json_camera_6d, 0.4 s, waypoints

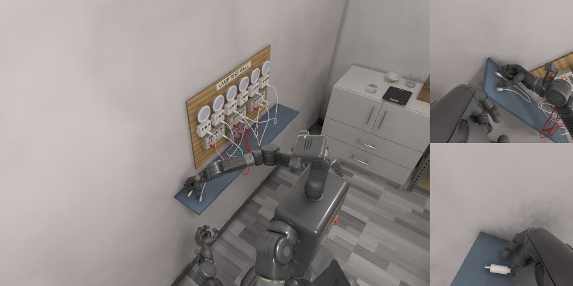R -128 275 1563, -20 91 37, -75 -38 54, 44, tips 15 4 123, 15 83 123, 6 43 74, -10 40 66, -22 39 59. L -9 373 1280, 58 -53 62, 76 9 -64, 9, tips 17 -30 106, 17 -64 108, 6 -43 74, -10 -40 66, -21 -38 59. Base. Camera 2149, -5 -73 -68
{"right": {"position": [-0.128, 0.275, 1.563], "rotation": [-0.632, 0.168, -0.756, -0.748, -0.385, 0.540], "gripper": 0.044, "thumb": [0.015, 0.004, 0.123], "index": [0.015, 0.083, 0.123], "middle": [0.006, 0.043, 0.074], "ring": [-0.010, 0.040, 0.066], "little": [-0.022, 0.039, 0.059]}, "left": {"position": [-0.009, 0.373, 1.280], "rotation": [-0.284, -0.841, -0.461, 0.765, 0.092, -0.638], "gripper": 0.009, "thumb": [0.017, -0.030, 0.106], "index": [0.017, -0.064, 0.108], "middle": [0.006, -0.043, 0.074], "ring": [-0.010, -0.040, 0.066], "little": [-0.021, -0.038, 0.059]}, "base": [0.000, 0.000, 0.000]}

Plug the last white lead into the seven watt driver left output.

{"right": {"position": [-0.129, 0.275, 1.567], "rotation": [-0.616, 0.177, -0.768, -0.764, -0.370, 0.528], "gripper": 0.047, "thumb": [0.015, 0.004, 0.123], "index": [0.015, 0.092, 0.124], "middle": [0.006, 0.043, 0.074], "ring": [-0.010, 0.040, 0.066], "little": [-0.021, 0.039, 0.059]}, "left": {"position": [-0.009, 0.373, 1.280], "rotation": [-0.283, -0.841, -0.461, 0.765, 0.092, -0.637], "gripper": 0.009, "thumb": [0.017, -0.031, 0.106], "index": [0.018, -0.065, 0.108], "middle": [0.006, -0.044, 0.073], "ring": [-0.010, -0.040, 0.066], "little": [-0.021, -0.039, 0.059]}, "base": [0.000, 0.000, 0.000]}
